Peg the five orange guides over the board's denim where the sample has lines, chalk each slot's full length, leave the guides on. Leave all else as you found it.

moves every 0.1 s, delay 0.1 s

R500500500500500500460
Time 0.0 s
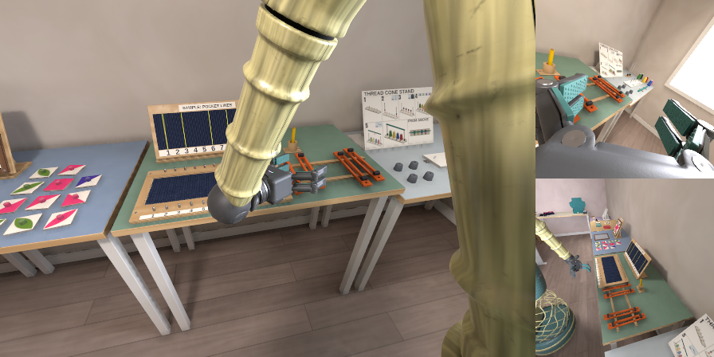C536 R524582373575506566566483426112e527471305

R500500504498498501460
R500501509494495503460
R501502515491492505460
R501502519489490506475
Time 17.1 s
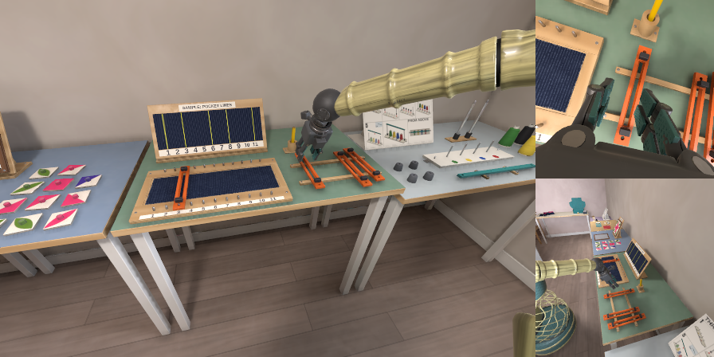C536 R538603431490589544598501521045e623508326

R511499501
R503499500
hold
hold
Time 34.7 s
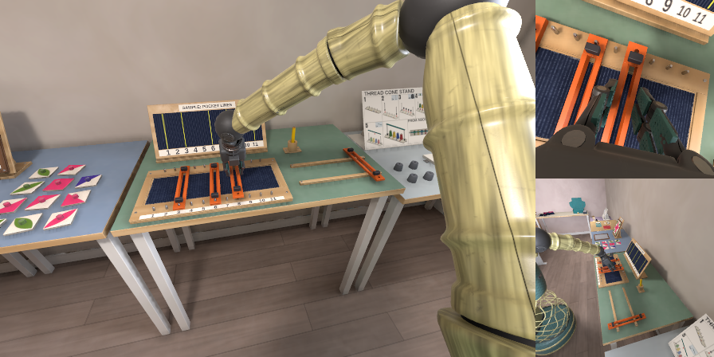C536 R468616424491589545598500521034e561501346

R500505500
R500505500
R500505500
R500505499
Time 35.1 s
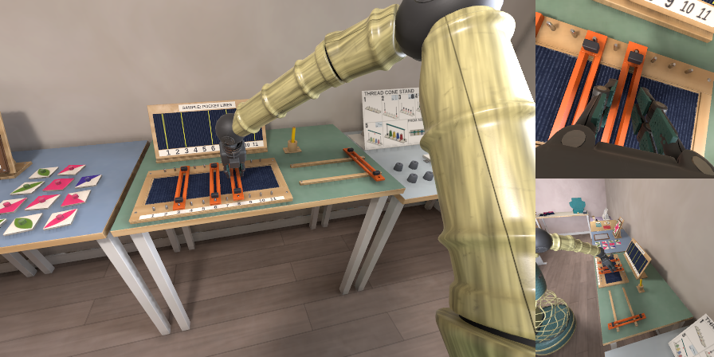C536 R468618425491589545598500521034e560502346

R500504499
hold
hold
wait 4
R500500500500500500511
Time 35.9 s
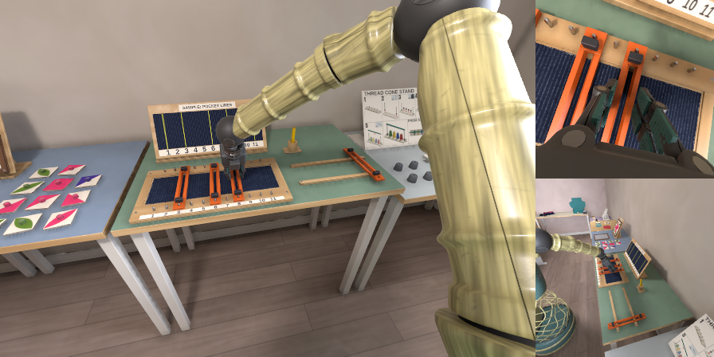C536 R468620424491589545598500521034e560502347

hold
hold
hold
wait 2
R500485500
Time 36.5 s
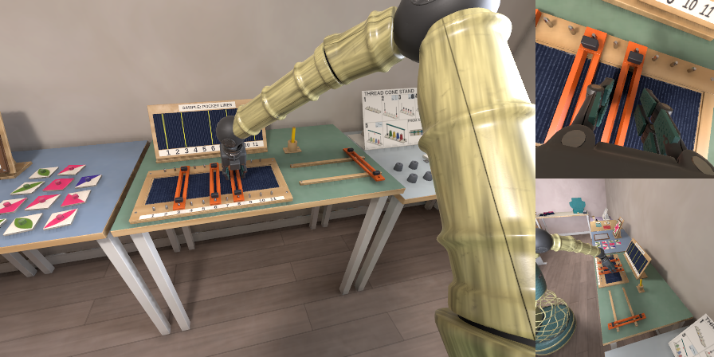C536 R468620424491589545598500521046e560502347

R502471500
R515465501
R530468504
R544480506
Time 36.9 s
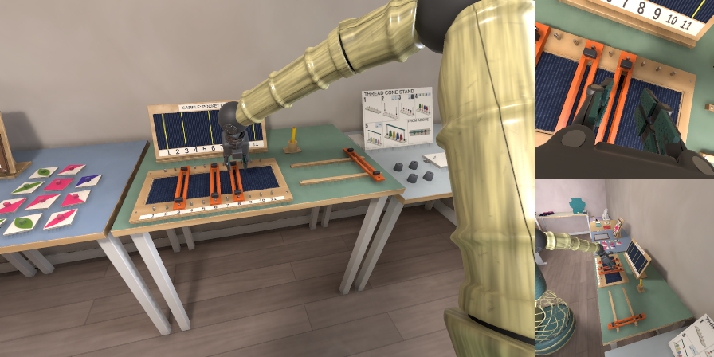C536 R475607425491589545598499521046e570498342

R552493507
R554499508500499500500
R554499508
R554498507
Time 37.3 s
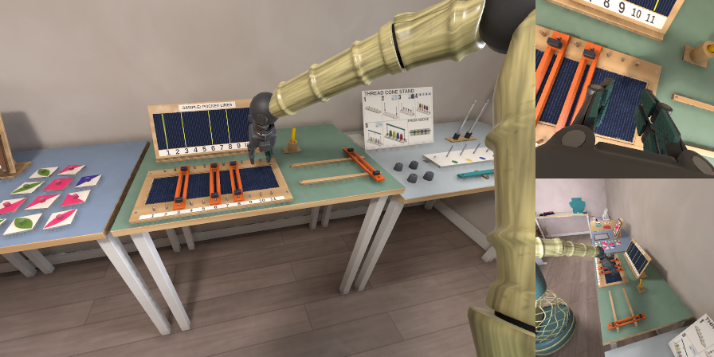C536 R498604429490589545597500522046e590500338

R555499507
R555499507
R554499507
R554498507500499500500
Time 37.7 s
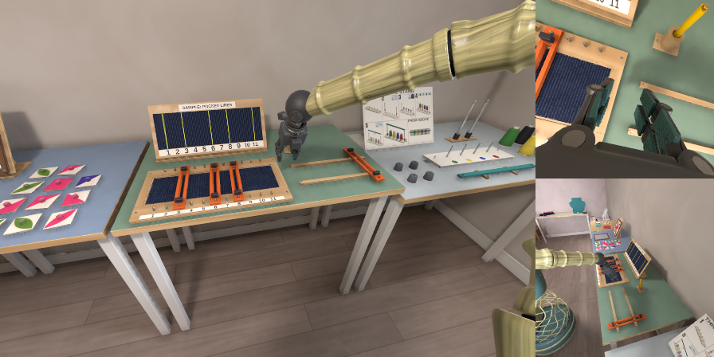C536 R522604432490589545597500522046e610504332

R554499507e538512484
R555499508
R554498508500500499500
R554499507
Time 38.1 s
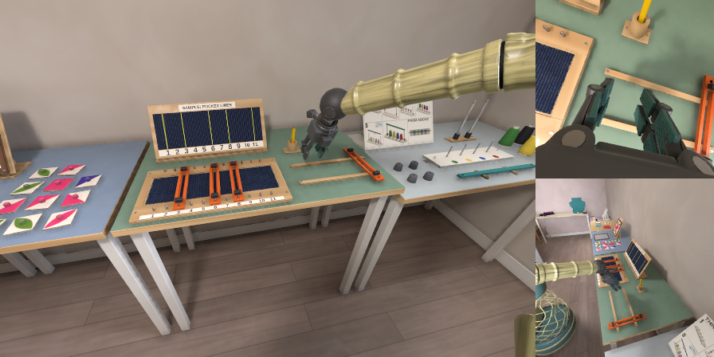C536 R544603436489589545597500523046e623509327

R554499507
R554500507
R554500507
R554499508
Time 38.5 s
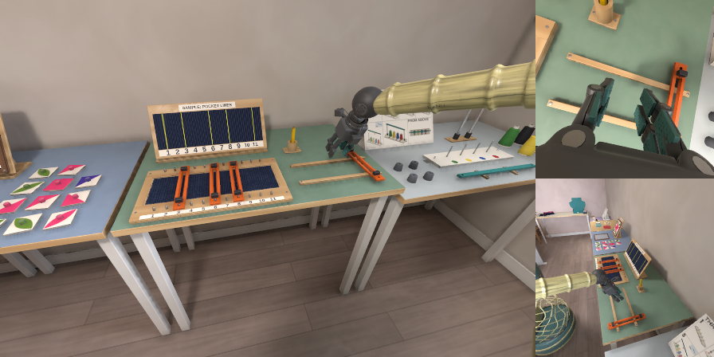C536 R571603439489589544597500524046e642519317

R553499508500499500500
R550499507
R545500506
R534499504
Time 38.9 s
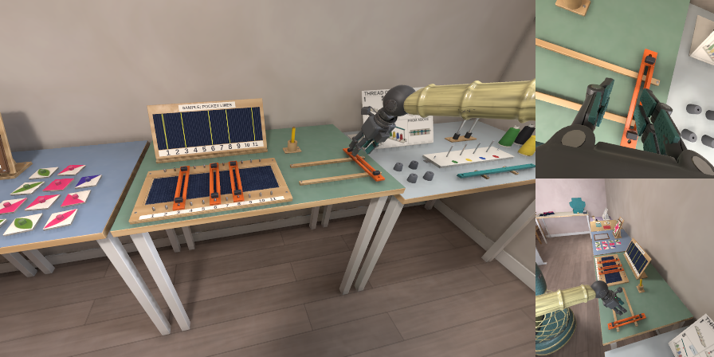C536 R593603443488589544597501525046e652528311

R523499503
R511499502
hold
hold
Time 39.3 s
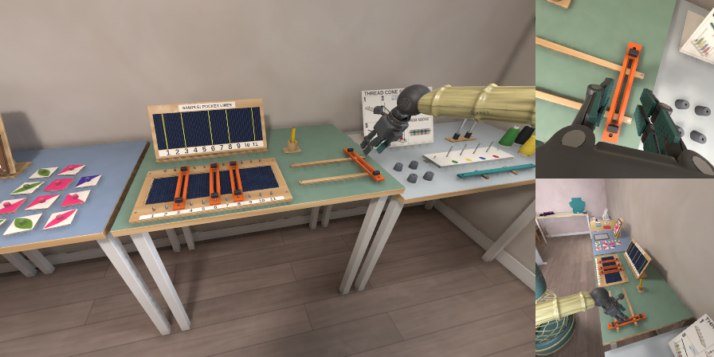C536 R600603444488589544597500525046e654530309

R499499499
hold
hold
hold
hold
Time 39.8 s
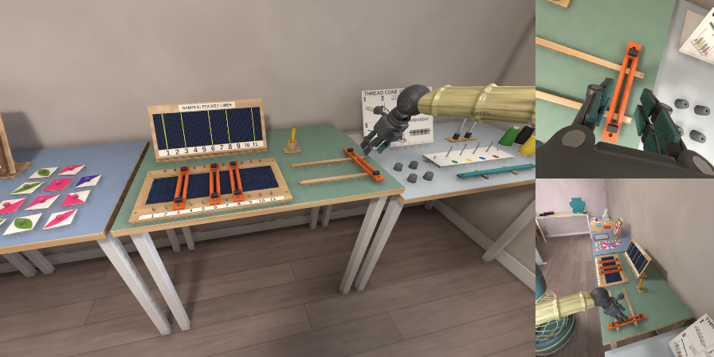C536 R600603444489589544597500524046e654530309

hold
R498499500
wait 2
R499499499
hold
R499500501
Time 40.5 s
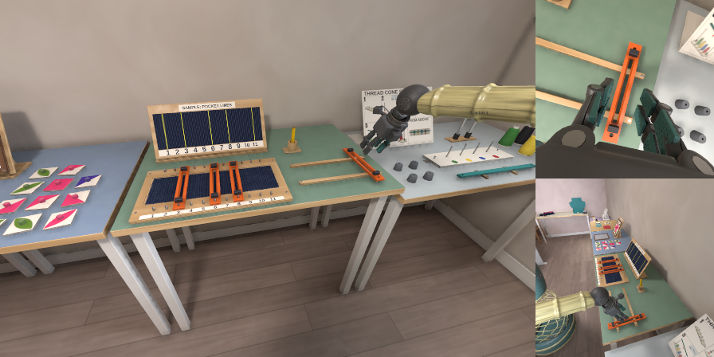C536 R599603444489589544597500524046e654530309

R497506510
R495514519
R494520524
R494521523500500499500
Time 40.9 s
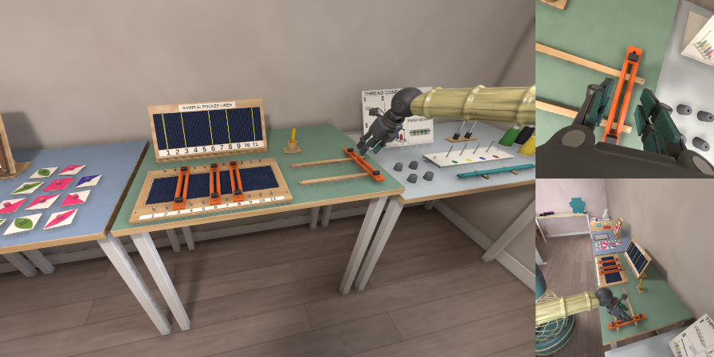C536 R598609451489589544597500525046e649531316

R495521515
R498521507
R500518502
R500515500
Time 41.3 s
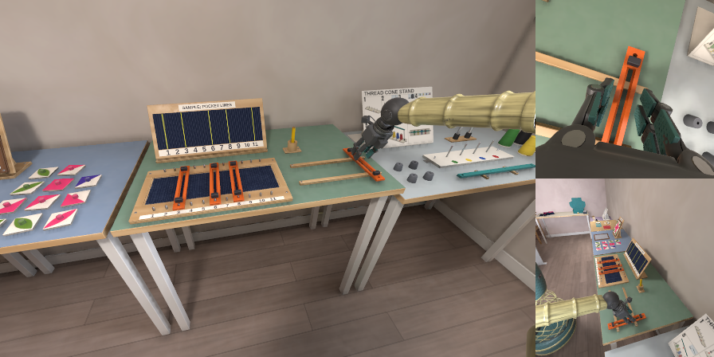C536 R596618455489589544597500525046e646533322

R499508499
R499502499
hold
R500499500500500500479
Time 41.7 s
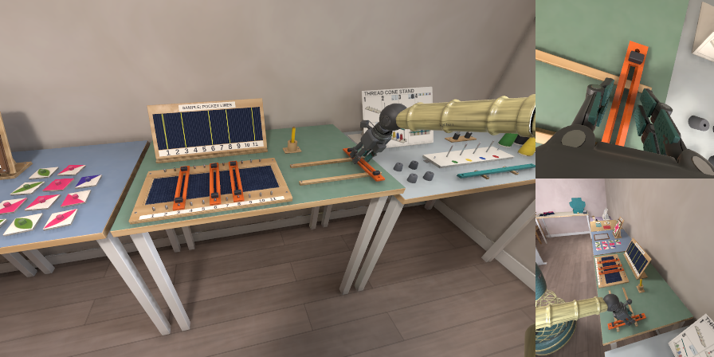C536 R596620455489589544597500524046e646534323

hold
hold
R499499499
hold
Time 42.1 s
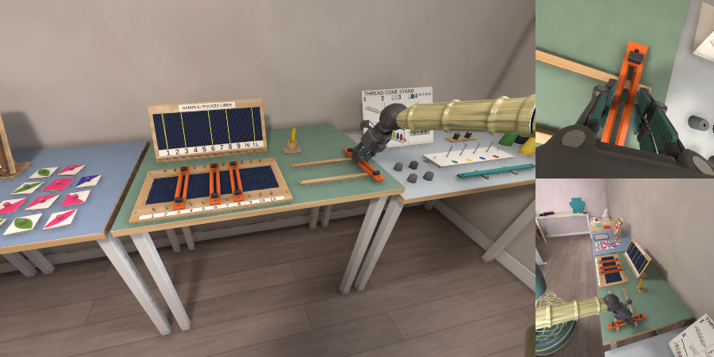C536 R597620455489589544597500524034e646534323

hold
R499486500
R496473499
R482468495
R466473491
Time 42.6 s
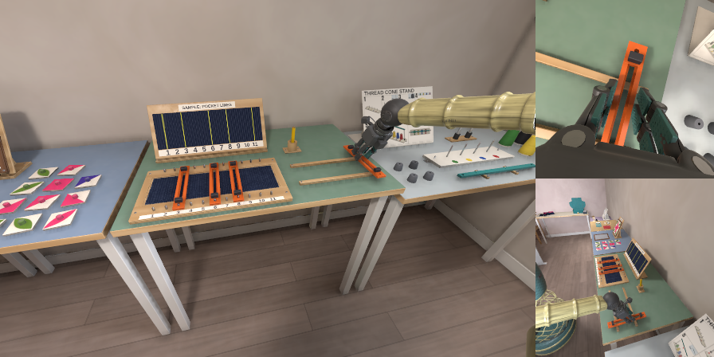C536 R595613455489589544597500524034e645530321

R455483490
R450491489500501500500
R449496488e476478509
R448497488
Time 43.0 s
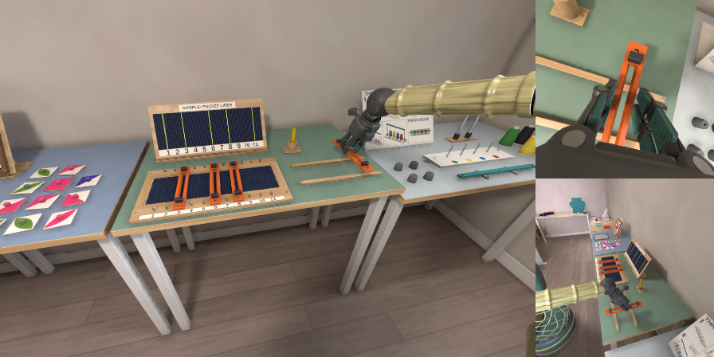C536 R576607450490589545597499523034e637521324

R448497487
R448498487
R449499488
R449500488499501500500
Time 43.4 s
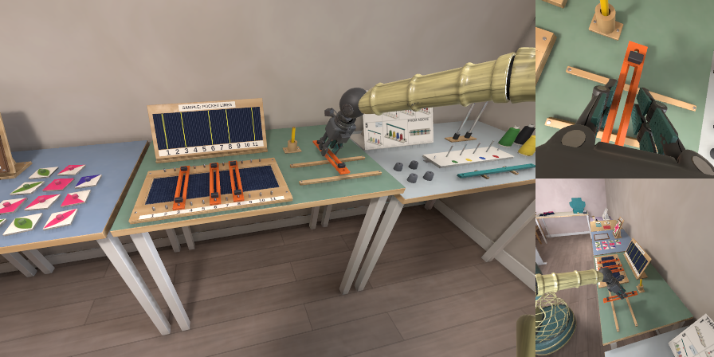C536 R556606445490589545597499523034e628514327

R449500488
R448500487
R449501488
R449502488
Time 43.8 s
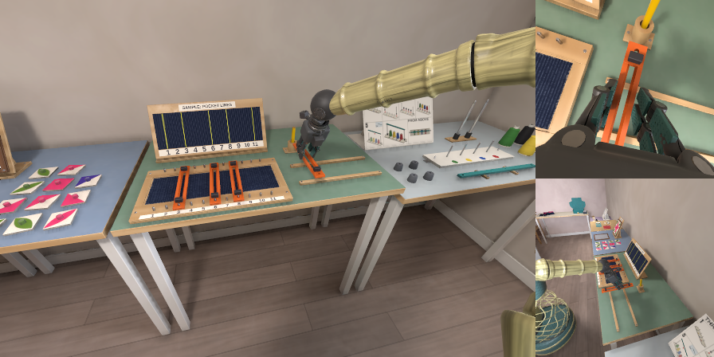C536 R530606439491589544598499522034e610506334

R449502488e461486510
R449502488500501501500e460487509
R452503488
R459504490
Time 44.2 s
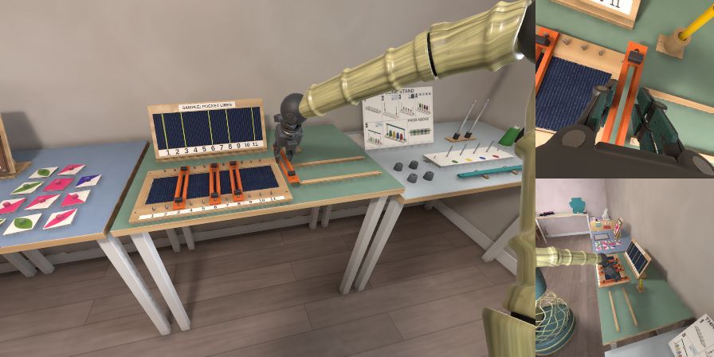C536 R508608434491589544598500521034e593501338

R469506493
R479509495
R489512497
R496513498
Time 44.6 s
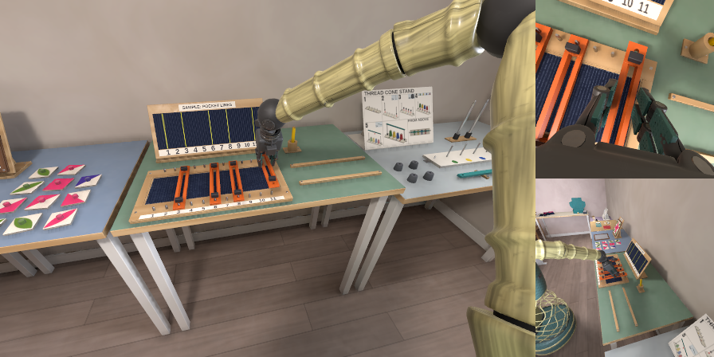C536 R496611431491589544598500521034e584501341

R499508499500500500500
R500502500
hold
hold
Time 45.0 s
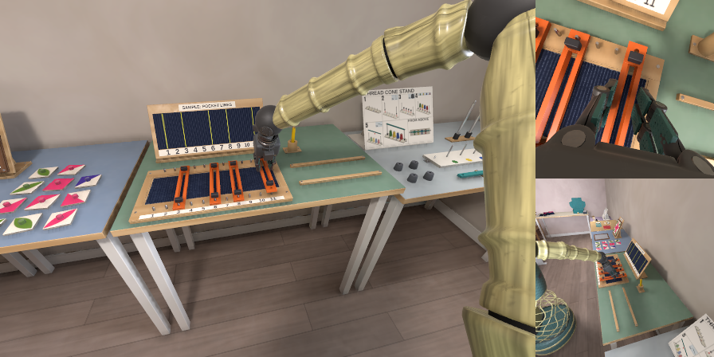C536 R495614431491589544598500521034e583501342

R500500500
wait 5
R501500499
hold
hold
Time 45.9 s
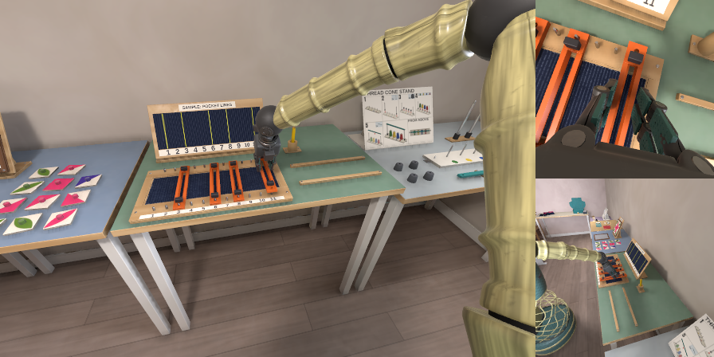C536 R496615431491589544598500521034e583501342

hold
R500500500
hold
R501502500
R500504499
R500505499
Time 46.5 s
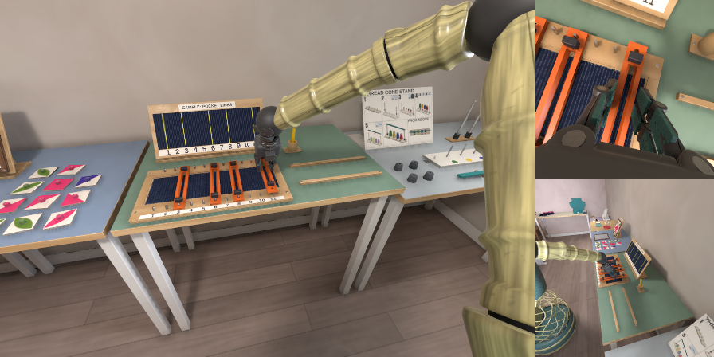C536 R496616431491589544598500521034e583502342

R500505500
R500505500
R500505500
R500505500
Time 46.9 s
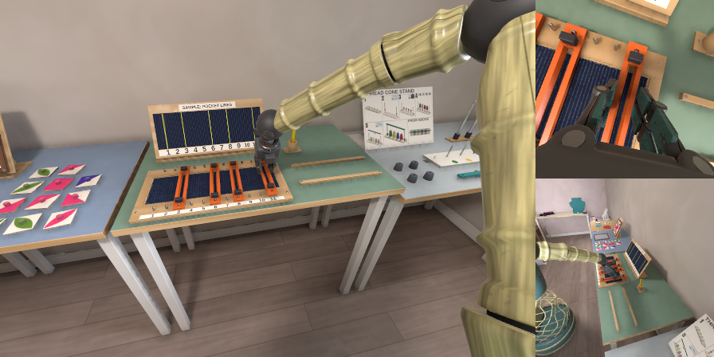C536 R496618431490589544598500521034e583503343

R500505500
R500503499
R500501499
hold
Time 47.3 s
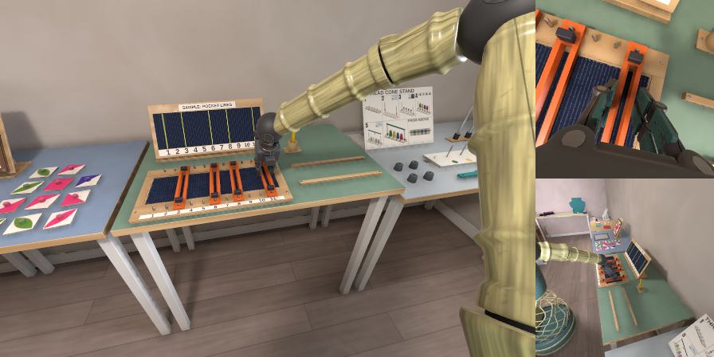C536 R496619431491589544598500521034e582503343

R500500500
hold
R500500500500500500511
hold
hold
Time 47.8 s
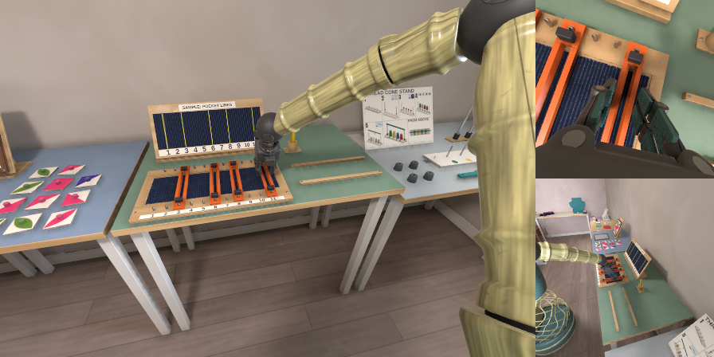C536 R496620431491589544598500521046e582503343

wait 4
R500497500e499496500
R500492500e499491500
R499487500e499487500
R499485499e499485500
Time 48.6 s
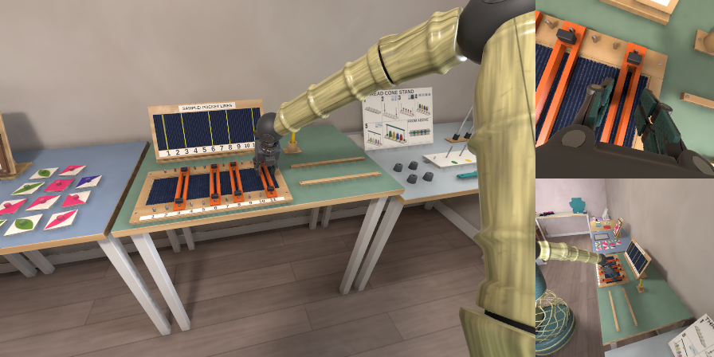C536 R496620431491589544598500521046e582502343

R500482499e500482500
R500478500e501480500
R500474500e501478499
R500475500e501478499
